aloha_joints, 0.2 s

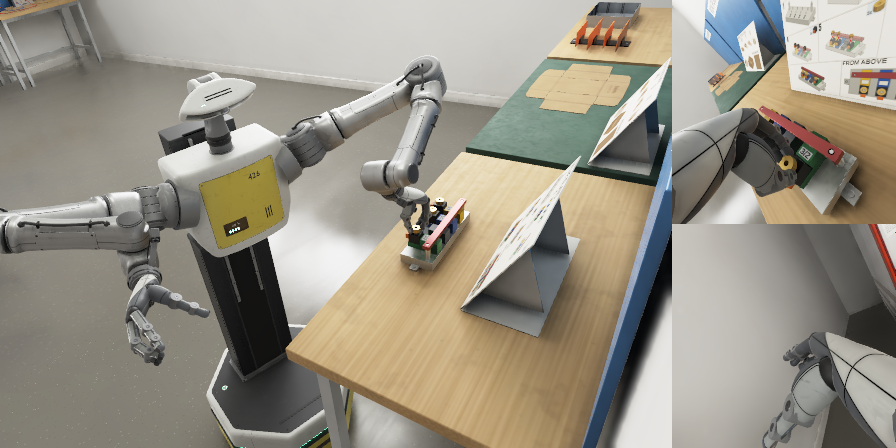R joints -50 114 65 144 -152 70 -11, 529 -324 301, 85 42 -31, 48 -86 17, 104, tips 9 -10 133, 25 112 135, 7 113 135, -11 113 131. L joints 105 85 -109 133 -99 99 -28, 392 379 97, -1 0 -100, -4 -100 0, 18, tips 16 -33 134, 26 -66 135, 7 -67 135, -11 -46 60. Torso joints 676. Base. Camera 1237 -404 935, -70 43 -57, 59 80 -11
[1.835, 1.491, -1.910, 2.328, -1.731, 1.735, -0.491, 0.17, 0.016, -0.033, 0.134, 0.026, -0.066, 0.135, 0.007, -0.067, 0.135, -0.011, -0.046, 0.060, -0.870, 1.997, 1.135, 2.515, -2.649, 1.224, -0.192, 1.00, 0.009, -0.010, 0.133, 0.025, 0.112, 0.135, 0.007, 0.113, 0.135, -0.011, 0.113, 0.131, 0.676, 0.000, 0.000, 0.000]

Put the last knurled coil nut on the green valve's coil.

[1.827, 1.488, -1.912, 2.328, -1.739, 1.729, -0.486, 0.02, 0.013, -0.049, 0.129, 0.025, -0.060, 0.133, 0.007, -0.060, 0.132, -0.011, -0.046, 0.060, -0.870, 1.999, 1.135, 2.514, -2.650, 1.224, -0.191, 1.00, 0.009, -0.010, 0.133, 0.025, 0.112, 0.135, 0.007, 0.113, 0.135, -0.011, 0.113, 0.131, 0.676, 0.000, 0.000, 0.000]
